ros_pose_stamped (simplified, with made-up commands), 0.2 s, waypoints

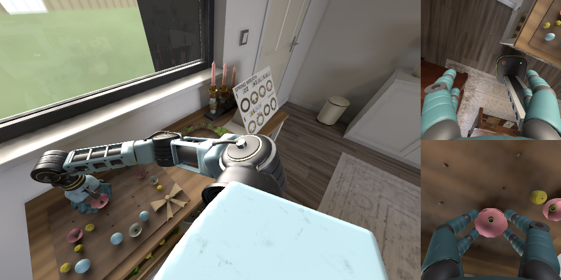R 558 -114 33, 0 0 -100, 2 100 0, 41, tips 19 -28 131, 19 29 131, -19 29 131, -19 -29 131. L 345 307 282, 0 0 -100, 0 -100 0, 112, tips 19 66 131, 19 -66 131, -19 -66 131, -19 66 131. Base. Head -67 45. Camera 85 -73 581, 27 -65 -71, -92 -39 0
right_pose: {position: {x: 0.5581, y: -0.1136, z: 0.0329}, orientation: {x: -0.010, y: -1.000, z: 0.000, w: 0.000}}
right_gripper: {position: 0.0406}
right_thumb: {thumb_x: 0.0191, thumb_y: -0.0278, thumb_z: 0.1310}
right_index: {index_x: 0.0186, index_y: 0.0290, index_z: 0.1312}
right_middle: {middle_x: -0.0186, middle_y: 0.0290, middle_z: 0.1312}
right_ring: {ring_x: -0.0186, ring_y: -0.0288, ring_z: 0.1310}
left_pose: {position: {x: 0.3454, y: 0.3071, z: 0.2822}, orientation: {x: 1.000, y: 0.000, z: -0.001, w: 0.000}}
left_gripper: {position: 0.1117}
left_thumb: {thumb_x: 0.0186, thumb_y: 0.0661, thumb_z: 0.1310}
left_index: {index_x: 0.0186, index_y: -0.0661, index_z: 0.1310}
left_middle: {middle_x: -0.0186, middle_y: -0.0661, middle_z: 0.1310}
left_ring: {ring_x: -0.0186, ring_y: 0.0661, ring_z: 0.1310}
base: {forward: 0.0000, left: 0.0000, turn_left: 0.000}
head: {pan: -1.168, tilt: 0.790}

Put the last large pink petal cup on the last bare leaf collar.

right_pose: {position: {x: 0.5584, y: -0.1132, z: 0.0392}, orientation: {x: -0.008, y: -1.000, z: 0.000, w: 0.000}}
right_gripper: {position: 0.0226}
right_thumb: {thumb_x: 0.0191, thumb_y: -0.0198, thumb_z: 0.1290}
right_index: {index_x: 0.0186, index_y: 0.0150, index_z: 0.1282}
right_middle: {middle_x: -0.0186, middle_y: 0.0150, middle_z: 0.1282}
right_ring: {ring_x: -0.0186, ring_y: -0.0158, ring_z: 0.1280}
left_pose: {position: {x: 0.3455, y: 0.3072, z: 0.2821}, orientation: {x: 1.000, y: 0.000, z: 0.000, w: 0.000}}
base: {forward: 0.0000, left: -0.0001, turn_left: 0.000}
head: {pan: -1.165, tilt: 0.789}
